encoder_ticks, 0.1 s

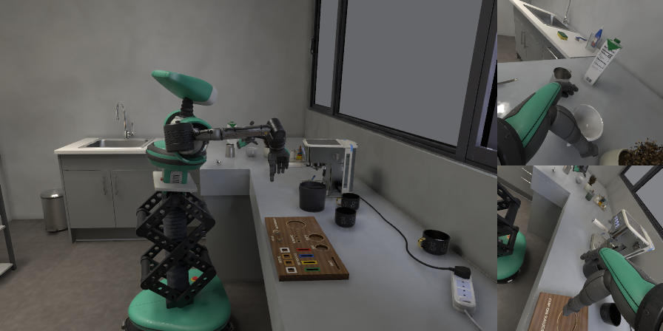R joints 70 116 -57 113 136 -74 -63, 329 -423 1042, 0 0 -100, 51 86 0, 96, tips 15 -12 123, 21 106 124, 4 106 125, -13 107 122, -28 104 102. L joints 56 57 -44 72 4 -93 164, 572 646 957, 62 60 -50, 73 -68 9, 96, tips 15 19 119, 21 -113 120, 4 -113 122, -13 -114 118, -28 -108 100. Torso joints 235. Base. Camera -146 -1546 1395, 30 92 -25, 95 -31 1
2843,3370,1401,3332,3600,1205,1330,96,15,-12,123,21,106,124,4,106,125,-13,107,122,-28,104,102,2688,2698,1551,2865,2092,995,3912,96,15,19,119,21,-113,120,4,-113,122,-13,-114,118,-28,-108,100,235,0,0,2048

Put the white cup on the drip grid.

2842,3369,1402,3332,3600,1205,1331,96,15,-12,123,21,106,124,4,106,125,-13,107,122,-28,104,102,2691,2683,1547,2835,2085,1013,3914,96,15,20,118,21,-113,120,4,-113,121,-13,-114,117,-28,-111,98,235,0,0,2048
